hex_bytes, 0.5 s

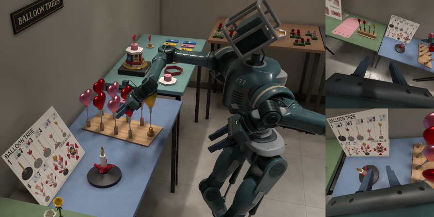R -203 939 1540, -71 70 -4, -2 4 100, 36. L 169 733 1021, -78 62 10, 13 0 99, 55. Base. Camera 1217, 0 51 86, 100 -1 0

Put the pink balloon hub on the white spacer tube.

808DCB62C6EF77C928ACA8008008008008008007ED800800800
